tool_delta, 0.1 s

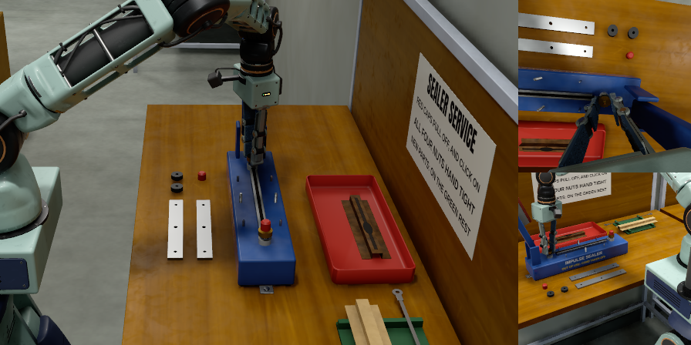R 17 705 1411, 0 100 6, -43 -5 90, 24. Base. Camera 806, 2 47 88, 100 -4 0

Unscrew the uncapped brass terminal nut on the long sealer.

R501499501499500468476 B500500500
